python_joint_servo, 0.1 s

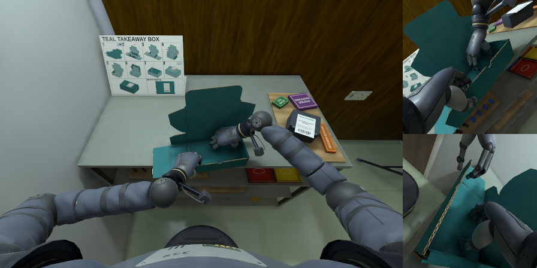R joints 31 31 -43 92 -110 69 119, 493 -97 818, 14 1 -99, -4 100 1, 62, tips 16 9 125, 21 86 125, 4 84 125, -13 85 122, -27 87 109. L joints 28 36 -79 129 -14 -73 72, 383 20 857, 24 -16 -96, -92 29 -27, 24, tips 15 -28 124, 21 -69 125, 4 -66 125, -13 -67 122, -28 -69 109. Torso joints 736. Base. Head 0 54. Camera 121 1 1438, 59 0 -81, 0 -100 0
right.servo_j([0.539, 0.533, -0.750, 1.604, -1.921, 1.207, 2.075])
right.gripper.move(0.062)
right.move_thumb(0.016, 0.009, 0.125)
right.move_index(0.021, 0.086, 0.125)
right.move_middle(0.004, 0.084, 0.125)
right.move_ring(-0.013, 0.085, 0.122)
right.move_little(-0.027, 0.087, 0.109)
left.servo_j([0.481, 0.621, -1.373, 2.249, -0.236, -1.272, 1.255])
left.gripper.move(0.024)
left.move_thumb(0.015, -0.028, 0.124)
left.move_index(0.021, -0.069, 0.125)
left.move_middle(0.004, -0.066, 0.125)
left.move_ring(-0.013, -0.067, 0.122)
left.move_little(-0.028, -0.069, 0.109)
torso.move(0.736)
base.move(0.000, 0.000, 0.000)
head.move(0.000, 0.943)

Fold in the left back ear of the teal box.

right.servo_j([0.530, 0.531, -0.756, 1.581, -1.920, 1.203, 2.056])
right.gripper.move(0.047)
right.move_thumb(0.016, 0.014, 0.125)
right.move_index(0.021, 0.083, 0.125)
right.move_middle(0.004, 0.083, 0.125)
left.servo_j([0.539, 0.613, -1.358, 2.320, -0.160, -1.360, 1.228])
left.move_thumb(0.015, -0.027, 0.124)
left.move_index(0.021, -0.066, 0.125)
left.move_middle(0.004, -0.067, 0.125)
left.move_ring(-0.012, -0.067, 0.122)
